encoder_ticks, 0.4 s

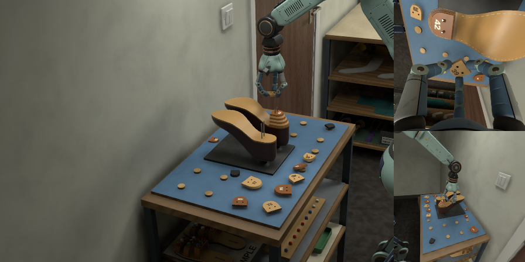R joints 5 26 96 0 54 14, 507 -45 211, -1 0 -100, 94 -33 -1, 32, tips 0 -25 146, 20 11 145, -22 12 146. Torso joints 309. Base. Camera -188 1582 1001, 47 -75 -47, -86 -50 -7
2104,2342,3138,2050,2660,2208,32,0,-25,146,20,11,145,-22,12,146,309,0,0,2048

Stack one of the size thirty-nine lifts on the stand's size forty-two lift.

2028,2279,3230,2051,2643,2698,17,0,-17,143,12,7,141,-12,6,142,309,0,0,2048
